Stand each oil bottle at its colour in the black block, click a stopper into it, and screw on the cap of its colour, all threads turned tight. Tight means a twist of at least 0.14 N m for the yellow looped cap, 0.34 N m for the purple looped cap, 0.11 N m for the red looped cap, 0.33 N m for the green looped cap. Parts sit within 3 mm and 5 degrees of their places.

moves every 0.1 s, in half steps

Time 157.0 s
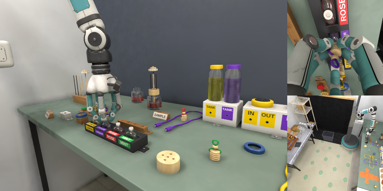C512 R468546384500600499403500525019t500482646i516495646m510514647r490514646l483494646e427391379

Rt500510493i485505490m490486489r510487490l514504491
Rt500511494i484506491m490487490r510487491l515505491
Rt500511494i484506490m490486490r510487490
hold
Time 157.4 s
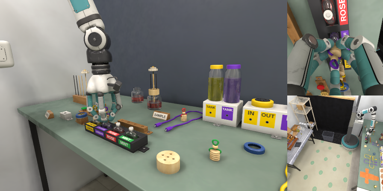C512 R468546384500600499403500525017t500483645i515495645m509513646r490513645l484494645e428391379

Rl515506491
Rr510487491
R501502497502506499500
R501502497502528499500
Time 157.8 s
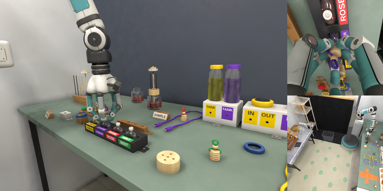C512 R468546384500600500404501530017t500483645i515495645m509513646r490513645l484495645e428391379

R501502497501556502500t500511494i484505491l515505491
R501502497501584502500
R501502497500600500500
R501502497500606500500t500513493i482506489m489485489r511485489l517506489
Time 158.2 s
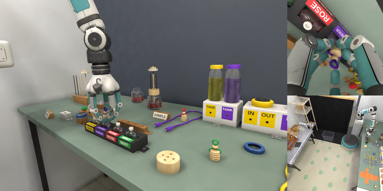C512 R468546384500600500441500581017t500483645i515494646m510513646r490513645l484495645e428391379

R501502497500608500500t500515492i480507487m487483487r512483487l519506487
R501502497500608500500t500516490i478508484m485481484r514481485l522507485
R501502497500606500500t500516490i477508484
R501502497500606500500
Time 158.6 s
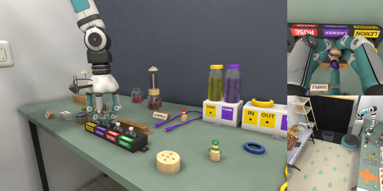C512 R468546384500600500517500599017t500484645i515495645m509513646r491513645l484495645e428391379

R501502497500608500500
R501502497500608500500
R501502497500608500500
R501502497502608499500
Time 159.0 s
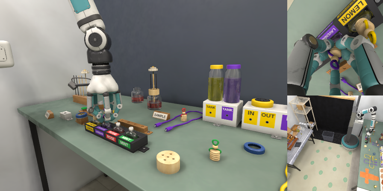C512 R468546384499600500577501564017t500484645i515495645m509513646r491513645l484495645e428391379

R501502497502608499500
R501502497500608500500
R501502497500606500500
R501502497500606500500
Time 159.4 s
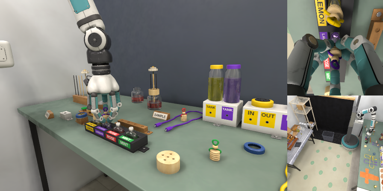C512 R468546384500600500599500489017t500484645i515495645m509513646r491513645l484495645e428391379

R500502496500608500500
R501502497500608500500
R501502497500606500500
R501502497502600499500
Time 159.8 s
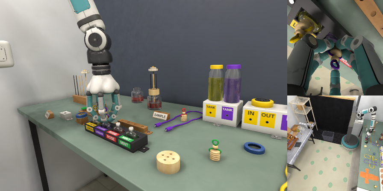C512 R468546384500600500554500416017t500484645i515495645m509513646r491513645l484495645e428391379

R501502497502594499500
R501502497500584500500i478508485r514480485l522506486
R501502497500574500500
R501502497500564500500i479508486m486481485r513481485l521506487
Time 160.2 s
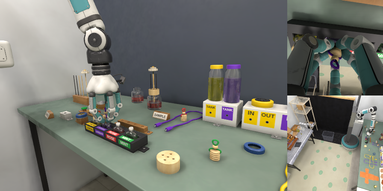C512 R468546384500600500497500400017t500484645i515495645m509513646r490513645l484495645e428391379

R501502497500558500500t500515491m487482486r513481486l520506487
R501502497500552500500t500512493i483507489m489485489r510485489l516505490
R501502497500544500500t500511494i485506491m490487490r509486490l515504491
R501502497502538499500t500512493i483507489m488485489r510484489l517504490
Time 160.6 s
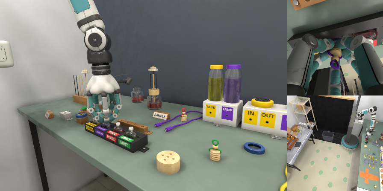C512 R468546384500600500461500408017t500484645i515494645m511512646r491514645l484496645e428391379

R501502497502536499500t500514492i481509487m485484487r511481487l519503488
R501502497500532500500t500516490i478510484m483482484r511478484l522503486
R501504497500528500500i478511484
R501504497500524500500i479512484m481483483l522501486
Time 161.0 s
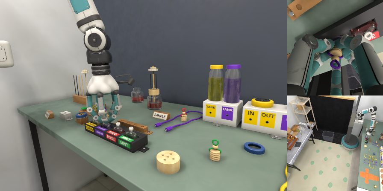C512 R468546384500600500442500419017t500484645i514493645m512511646r493515645l484498644e428391379

R501502497500522500500i479513484m481483484r509477485l522500487
R501502497500522500500
R501504497500520500500i479514484m480484484r507476485l522498487
R501504497500520500500
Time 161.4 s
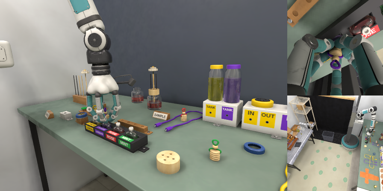C512 R468546384500600499431500428017t500484645i514492645m512511645r494515645l484498644e428391379

R501504497502520499500i480516484m478485484r506475485l523496487
R501504497502520499500
R501504497501520502500i481517484m477486484r505474485l524494487
R501504497501522502500
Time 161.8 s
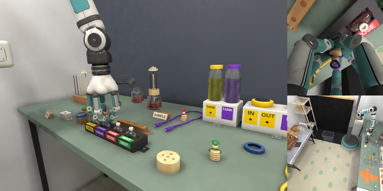C512 R468546384500600500422500438017t500484645i514492645m512511645r494516645l484498645e428391379

R501504497500520500500i481519484l524493486
Rm476487483r504473484
Ri482520485l525492486
hold
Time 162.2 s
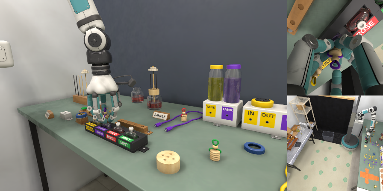C512 R468546383500600500418500442017t500484645i514492645m512511645r494516645l484497645e428391379

Rt501516490i482521484m475488483r503472483l526492485
R501504497500498500500t501511494i486513490m484490490r504481490l518498491
R501504497500482500500t500502499i497503498m496498498r501495498l503502498
R499504498500468500500t500499500i500499500m501500500r501500500l498503500
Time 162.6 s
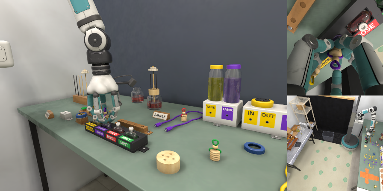C512 R468546384500600499424500435019t500484645i514492645m513512646r493517646l484494645e428391379

R499504498503464501500t500499500i501500500r500500499l498503500
R500504496503470501500t500499500i501500500m500500499l498503500
R500502496500484500500m500500499r499500499
Rt500496500i504499500m502503500r498502500l496501500
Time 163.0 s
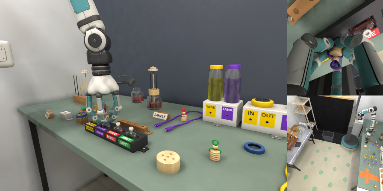C512 R468546384500600500437500423022t500482645i516492645m514513646r493519645l481495645e428391379

Rt500493500i509499500m503508500r494504500l493499500
Rt500493501i509500501r492504501l492497501
Rm501506501r494502501l496497501
Rt500500501i500502501m498501501r498498501l501498501
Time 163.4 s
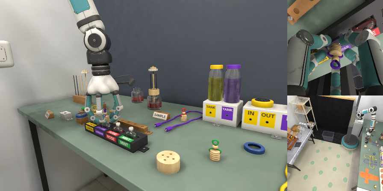C512 R468546384500600500437500423035t500475646i524491646m516520646r486522646l475493646e428391379

Rt500504501i495502501m495496501r502495501l506500501
Rt500506500i492503500m494493500r505492500l509502500
Rt500505500i495502500m496496500r503495500l505502500
Rt500505500i495502500m497496500r503495500l505502500
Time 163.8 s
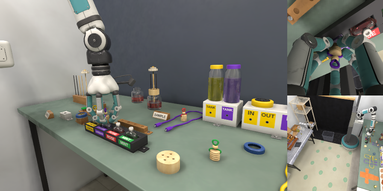C512 R468546384500600500437500423023t500481646i518494647m511515647r489516647l482494647e428391379

Rt500501499i497501498m498498498r502498498l503501498
Rt500503498i494502496m496494496r504494496l507502496
Rm496495496l506502496
Rr503496497
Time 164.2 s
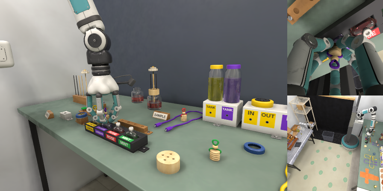C512 R468546384500600500437500423020t500482646i517494646m511514646r490514646l483494646e428391379

hold
hold
R501502497500504500500r503495497
R501502497500510500500t500503498
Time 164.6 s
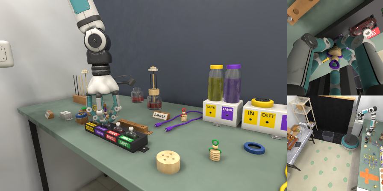C512 R468546384500600499435500424020t500482646i516494646m511514646r490514646l483494646e428391379

R501502497500512500500l506502497
R501500497500512500500i495502497
hold
R500502496
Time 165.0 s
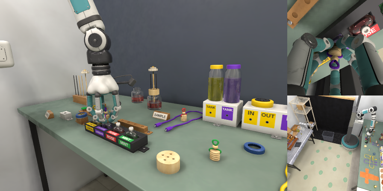C512 R468546384500600499430500429020t500482645i516494645m511514646r489514646l483494646e428391379

hold
hold
Rt500502499i496502498m497497498r502497498l505502498
Rt500501499i499501499m499499499r501499499l502501499
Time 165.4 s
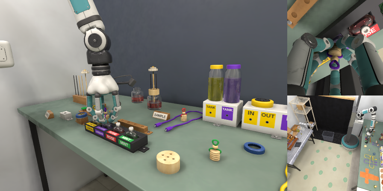C512 R468546383500600499430500429020t500482645i516494645m511514646r489514646l483494646e428391379

Rt500499500i501500500m500501500r500501500l499500500
hold
Rt500499500i501500500m500501500r499500500
Rt500499500m501501500r499501500l499499500
